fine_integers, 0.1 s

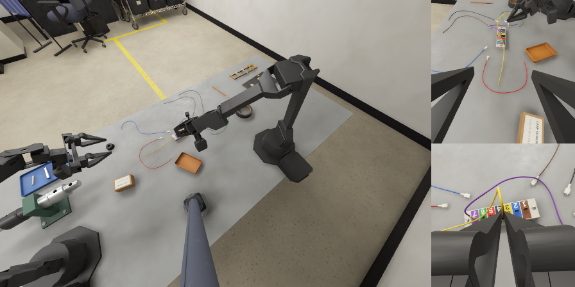R 337 -122 82, 65 8 -76, 3 -100 -8, 3. L 321 197 185, 10 -83 -54, -99 -13 1, 66. Camera -102 -33 652, 44 -25 -87, -49 -87 0
33708,-12174,8205,-28733,32,-10542,313,32054,19660,18467,17382,-15225,9341,6600

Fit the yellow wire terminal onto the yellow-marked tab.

35383,-12819,6309,-28617,-1056,-11552,0,32044,19654,18445,17389,-15216,9339,6600
